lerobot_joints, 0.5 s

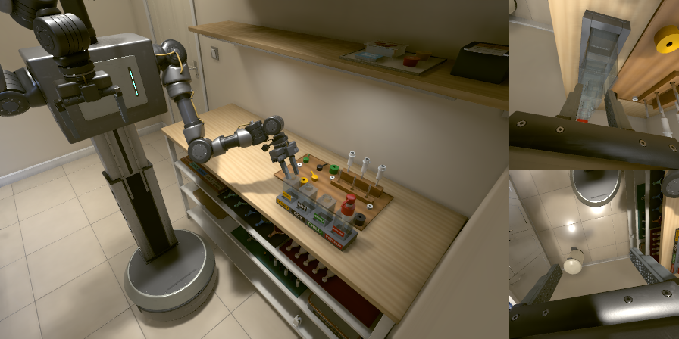R joints 153 13 -121 124 -43 43 -158, 373 -103 510, 0 0 -100, 0 100 0, 110. L joints 29 -9 50 103 -16 -94 -36, 567 444 161, 55 -2 -83, 3 100 -1, 36. Torso joints 928. Base. Camera 1085 -205 819, -60 52 -61, 67 74 -2
{"right_j1.pos": 152.9, "right_j2.pos": 13.3, "right_j3.pos": -121.4, "right_j4.pos": 124.3, "right_j5.pos": -42.5, "right_j6.pos": 42.9, "right_j7.pos": -157.7, "right_grip.pos": 100, "left_j1.pos": 28.5, "left_j2.pos": -9.2, "left_j3.pos": 50.5, "left_j4.pos": 103.0, "left_j5.pos": -16.0, "left_j6.pos": -93.8, "left_j7.pos": -36.1, "left_grip.pos": 33, "t1.pos": 928.3, "forward.pos": 0.0, "left.pos": 0.0, "turn_left.pos": 0.0}

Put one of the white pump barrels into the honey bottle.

{"right_j1.pos": 152.9, "right_j2.pos": 13.1, "right_j3.pos": -121.3, "right_j4.pos": 124.2, "right_j5.pos": -42.5, "right_j6.pos": 43.0, "right_j7.pos": -157.6, "right_grip.pos": 100, "left_j1.pos": 27.2, "left_j2.pos": 2.2, "left_j3.pos": 39.4, "left_j4.pos": 99.8, "left_j5.pos": -10.6, "left_j6.pos": -89.8, "left_j7.pos": -19.5, "left_grip.pos": 33, "t1.pos": 928.3, "forward.pos": 0.0, "left.pos": 0.0, "turn_left.pos": 0.0}
